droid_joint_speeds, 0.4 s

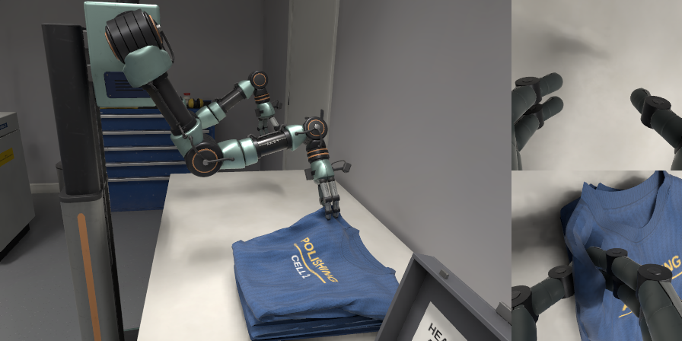R joints 22 -6 82 -35 -98 93, 554 -311 145, 8 -49 -87, -16 -87 47, 0, tips 0 -15 144, 12 -2 145, -12 4 146. L joints 21 2 105 8 -112 110, 549 223 232, 24 -10 -96, 26 -95 16, 60, tips 0 39 146, 12 -37 147, -12 -38 146. Torso joints 835. Base. Camera 113 -1143 559, 25 92 -31, 97 -26 2

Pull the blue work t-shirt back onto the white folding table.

[-0.15, 0.02, 0.55, 0.29, -0.23, -0.05, 1.00, 0.000, 0.000, 0.000, 0.000, 0.000, 0.000, 0.000, 0.000, 0.000, 0.00, 0.00, -0.01, 0.00, 0.00, 0.00, 0.53, 0.000, 0.000, 0.000, 0.000, 0.000, 0.000, 0.000, 0.000, 0.000, 0.000, 0.000, 0.000, 0.000]
